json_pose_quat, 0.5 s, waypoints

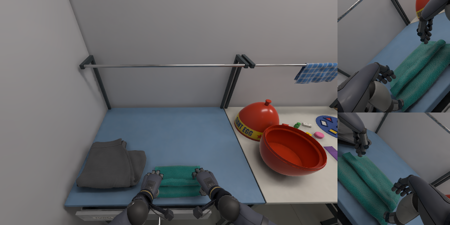R 417 -138 837, 25 8 -97, 91 31 26, 54, tips 15 12 124, 21 81 125, 4 81 125, -13 82 122, -27 84 110. L 408 50 836, 26 -6 -96, -93 24 -26, 54, tips 15 -13 124, 21 -81 125, 4 -81 125, -13 -82 122, -28 -84 110. Base. Head 0 42. Camera 134 0 1549, 74 0 -67, 0 -100 0
{"right": {"position": [0.417, -0.138, 0.837], "rotation": [0.080, 0.578, 0.805, 0.105], "gripper": 0.054, "thumb": [0.015, 0.012, 0.124], "index": [0.021, 0.081, 0.125], "middle": [0.004, 0.081, 0.125], "ring": [-0.013, 0.082, 0.122], "little": [-0.027, 0.084, 0.110]}, "left": {"position": [0.408, 0.050, 0.836], "rotation": [0.084, -0.606, 0.784, -0.103], "gripper": 0.054, "thumb": [0.015, -0.013, 0.124], "index": [0.021, -0.081, 0.125], "middle": [0.004, -0.081, 0.125], "ring": [-0.013, -0.082, 0.122], "little": [-0.028, -0.084, 0.110]}, "base": [0.000, 0.000, 0.000], "head": [0.000, 0.734]}

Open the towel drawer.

{"right": {"position": [0.440, -0.143, 0.836], "rotation": [0.014, 0.545, 0.838, 0.014], "gripper": 0.043, "thumb": [0.015, 0.016, 0.125], "index": [0.021, 0.078, 0.125], "middle": [0.004, 0.078, 0.125], "ring": [-0.013, 0.079, 0.122], "little": [-0.027, 0.081, 0.110]}, "left": {"position": [0.432, 0.055, 0.836], "rotation": [0.011, -0.575, 0.818, -0.014], "gripper": 0.044, "thumb": [0.015, -0.015, 0.124], "index": [0.021, -0.078, 0.125], "middle": [0.004, -0.078, 0.125], "ring": [-0.013, -0.079, 0.122], "little": [-0.028, -0.081, 0.110]}}
